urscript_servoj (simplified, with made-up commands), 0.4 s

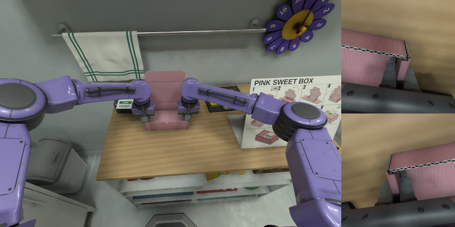R joints 88 27 81 80 -64 -94 82, 573 -108 867, 5 0 -100, 0 100 0, 13. L joints 111 15 47 79 -43 -69 69, 573 92 867, 5 0 -100, 0 100 0, 13. Torso joints 728. Base. Camera 127 -4 1440, 65 -4 -76, -5 -100 0
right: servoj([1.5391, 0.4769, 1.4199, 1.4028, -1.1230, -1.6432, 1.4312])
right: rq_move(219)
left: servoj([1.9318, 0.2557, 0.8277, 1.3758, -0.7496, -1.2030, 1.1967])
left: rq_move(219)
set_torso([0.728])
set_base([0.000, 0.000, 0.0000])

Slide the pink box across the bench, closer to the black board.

right: servoj([1.5330, 0.4707, 1.4161, 1.3945, -1.1294, -1.6342, 1.4263])
right: rq_move(184)
left: servoj([1.9234, 0.2517, 0.8241, 1.3693, -0.7529, -1.1955, 1.1926])
left: rq_move(184)
set_base([0.000, 0.000, 0.0004])
